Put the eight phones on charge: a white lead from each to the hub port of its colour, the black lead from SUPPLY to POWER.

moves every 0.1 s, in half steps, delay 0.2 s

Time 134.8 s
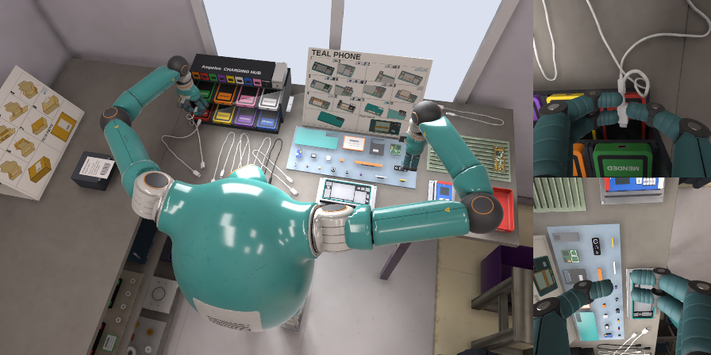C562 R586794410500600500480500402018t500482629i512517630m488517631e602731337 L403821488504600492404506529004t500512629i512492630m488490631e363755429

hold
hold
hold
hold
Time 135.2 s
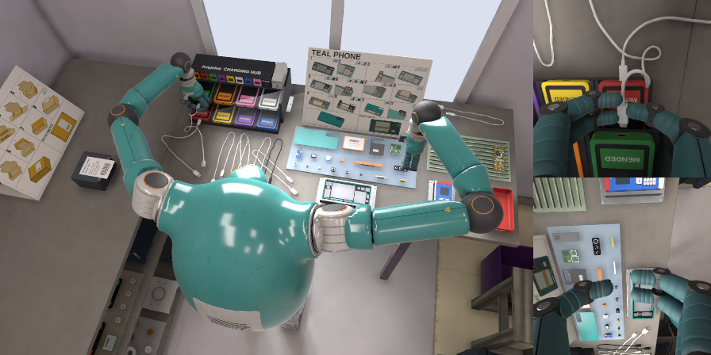C562 R586794410500600500480500402018t500482629i512517630m488517631e602731337 L405822492504600492404506527004t500512629i512492630m488490631e367756432

hold
hold
hold
hold
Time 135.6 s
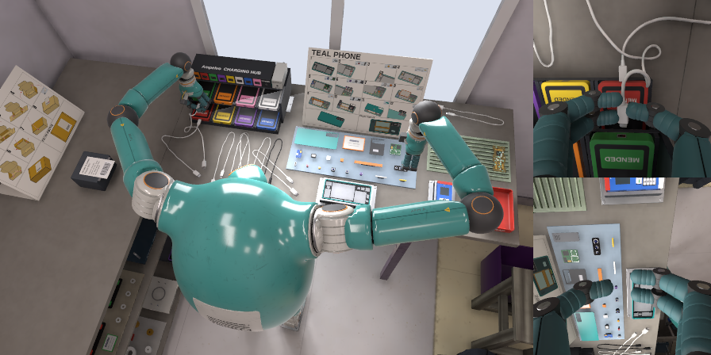C562 R586794410500600500480500402018t500482629i512517630m488517631e602731337 L404822492504600492404506527004t500512629i512492630m488490631e367756431

hold
hold
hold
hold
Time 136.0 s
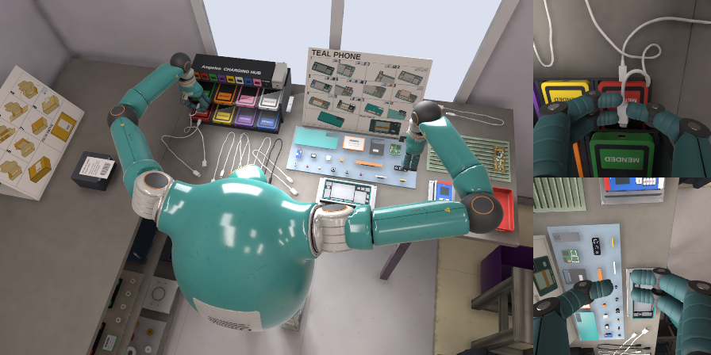C562 R586794410500600500480500402018t500482629i512517630m488517631e602731337 L404822492504600492404506527004t500512629i512492630m488490631e367756431

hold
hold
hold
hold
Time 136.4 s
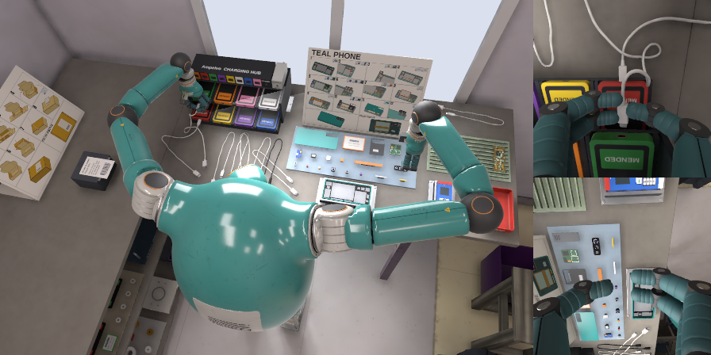C562 R586794410500600500480500402018t500482629i512517630m488517631e602731337 L404822492504600492404506527004t500512629i512492630m488490631e367756431

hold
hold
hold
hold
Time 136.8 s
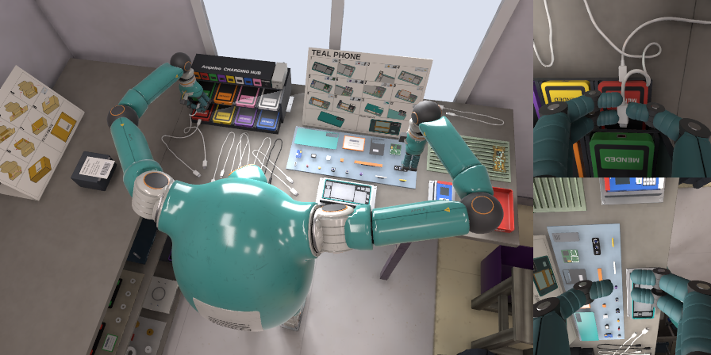C562 R586794410500600500480500402018t500482629i512517630m488517631e602731337 L404822492504600492404506527004t500512629i512492630m488490631e367756431

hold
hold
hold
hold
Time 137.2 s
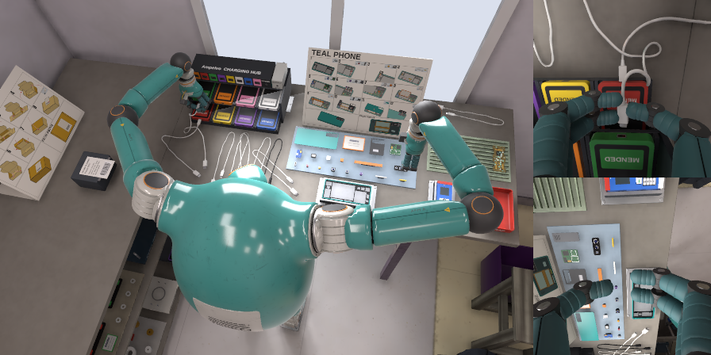C562 R586794410500600500480500402018t500482629i512517630m488517631e602731337 L404822492504600492404506527004t500512629i512492630m488490631e367756431

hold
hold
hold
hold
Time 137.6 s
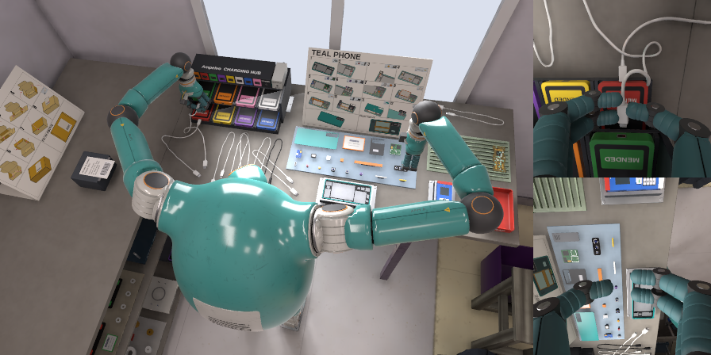C562 R586794410500600500480500402018t500482629i512517630m488517631e602731337 L404822492504600492404506527004t500512629i512492630m488490631e367756431

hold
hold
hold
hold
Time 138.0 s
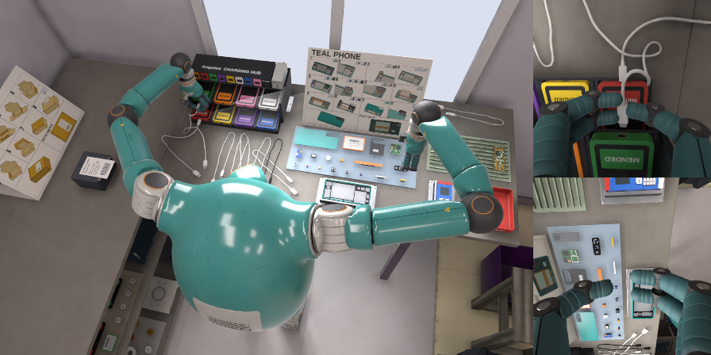C562 R586794410500600500480500402018t500482629i512517630m488517631e602731337 L404822492504600492404506527004t500512629i512492630m488490631e367756431

L504498509502500497500
L507498516503500495500t500487492m500512493
L507498516
L504498512501500498500
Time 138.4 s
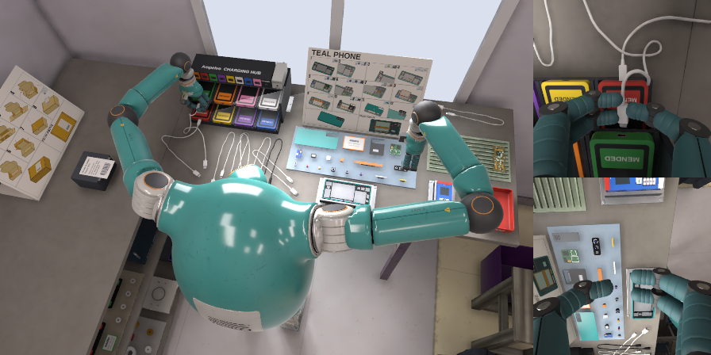C562 R586794410500600500480500402018t500482629i512517630m488517631e602731337 L405822493505600493404506527004t500512629i512492630m488490631e367756432

L504498512
L504498512
L503498514
L505498515
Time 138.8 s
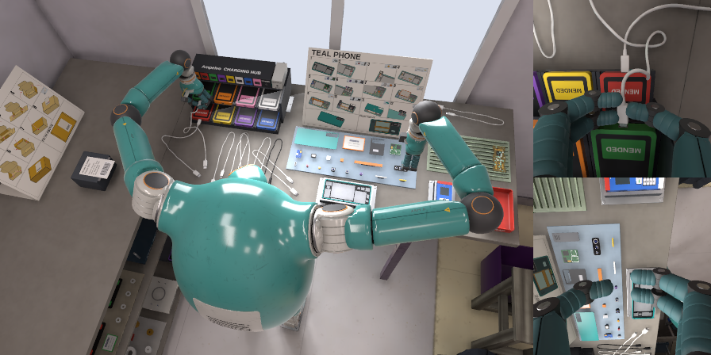C562 R586793410500600500480500402018t500482629i512517630m488517631e602731337 L406822495506600493404508527004t500512629i512492630m488490631e370756433

L506498517
L506498522
hold
hold
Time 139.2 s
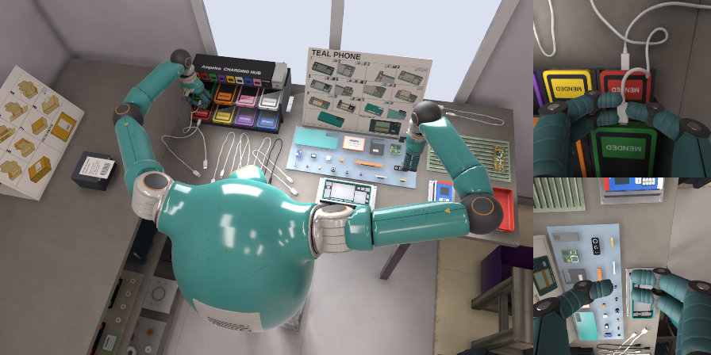C562 R586793409500600500480500402018t500482629i512517630m488517631e602731337 L406822496506600493404508527004t500512629i512492630m488490631e371757433

hold
L503498507t500488493i500508495m500511494
L500500500t500495497i500501498m500503497
L500500500t500504500i500493500m500495499
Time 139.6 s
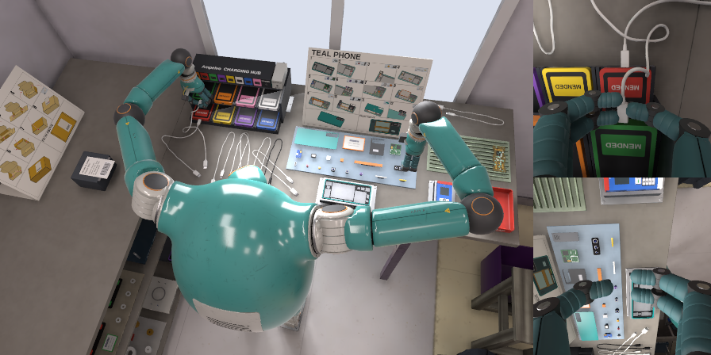C562 R586793409500600500480500402018t500482629i512517630m488517631e602731337 L406822497506600493404508527004t500512629i512492630m488490631e372757434

L500500500t500506500i500490501m500492500
Lt500507500i500490501m500492500
L499496497
L498482492t500502500i500498500m500498500
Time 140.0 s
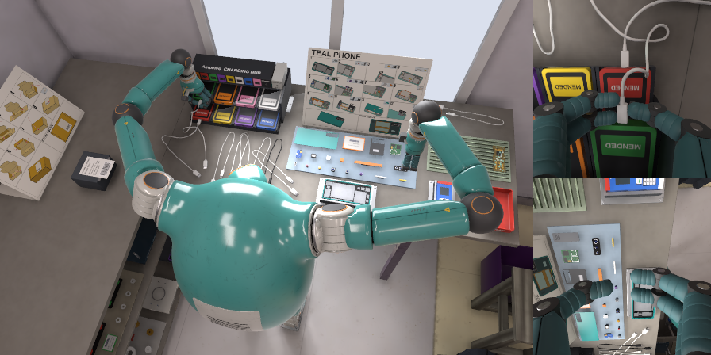C562 R586793410500600500480500402018t500482629i512517630m488517631e602731337 L406822497506600494404508527011t500515629i512488630m488487630e370757433

L496466484500502500500
L494462459502512501500t500499500
L495466434502526501500
L496478428500548500500
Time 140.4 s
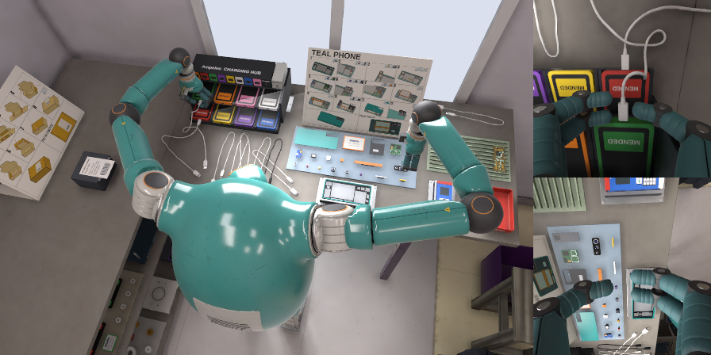C562 R586794410500600500480500402018t500482629i512517630m488517631e602731337 L406818495506600494404508528021t500520629i512482631m488481631e368754432

L499492436500566500500
L502502445501572498500
L504504454501572498500e478488482
L505506456503574499500
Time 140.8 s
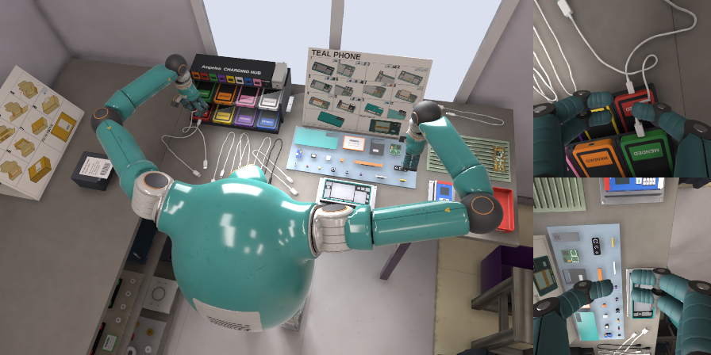C562 R586793410500600500480500402018t500482629i512517630m488517631e602731337 L405813480503600494419506559020t500519629i512482631m488482631e357751425

L507508457503574499500
L507514460501574498500
L508512463501574498500
L507512465501574498500
